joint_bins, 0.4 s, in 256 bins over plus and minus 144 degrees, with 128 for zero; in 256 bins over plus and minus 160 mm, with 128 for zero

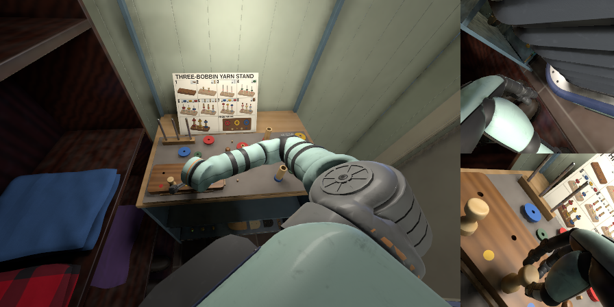R joints 44 42 -62 125 65 -131 144, 397 -140 910, 1 0 -100, 93 -36 1, 11, tips 5 27 103, 24 51 105, 3 51 104. L joints -16 14 -31 42 -36 3 37, 39 247 466, -25 13 -96, -85 44 28, 81, tips 13 10 103, 18 -89 104, 3 -90 105. Torso joints 312. Base. Head -36 48. Camera 85 -46 1436, 50 -39 -77, -58 -81 4

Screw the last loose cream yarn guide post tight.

128 128 128 128 128 128 128 0 117 109 138 132 141 135 127 134 131 128 128 128 128 128 128 128 255 128 128 128 128 128 128 128 128 128 128 128 128 128 128 128
